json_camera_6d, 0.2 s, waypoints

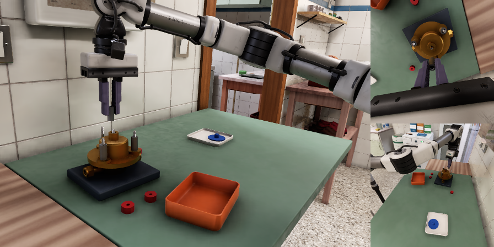R -166 -32 647, -6 96 28, -79 13 -60, 14. Base. Camera 1183, 5 -96 -29
{"arm": {"position": [-0.166, -0.032, 0.647], "rotation": [0.606, 0.262, -0.751, -0.793, 0.127, -0.596], "gripper": 0.014}, "base": [0.000, 0.000, 0.000]}

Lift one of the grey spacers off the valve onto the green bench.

{"arm": {"position": [-0.121, -0.017, 0.631], "rotation": [0.535, 0.261, -0.803, -0.843, 0.106, -0.527], "gripper": 0.000}, "base": [0.000, 0.000, 0.000]}
